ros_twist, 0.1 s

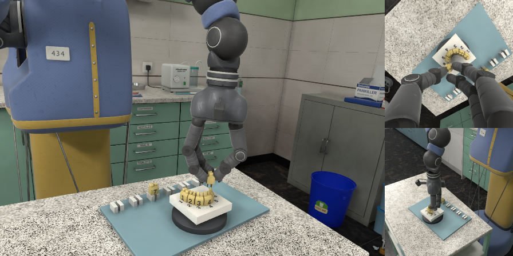R 684 195 965, 0 -4 -100, -62 -79 3, 3, tips 0 -15 176, 15 15 178, -15 5 175. Base. Camera 1118 -103 1201, -84 48 -27, 48 88 6

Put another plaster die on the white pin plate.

twist: {linear: {x: 0.001, y: 0.001, z: -0.021}, angular: {x: 0.00, y: 0.00, z: 0.00}}
gripper: {position: 0.000}
thumb: {thumb_x: 0.000, thumb_y: 0.000, thumb_z: 0.000}
index: {index_x: 0.000, index_y: -0.016, index_z: -0.008}
middle: {middle_x: 0.000, middle_y: 0.000, middle_z: 0.000}
cmd_vel: {linear: {x: 0.000, y: 0.000}, angular: {z: 0.00}}
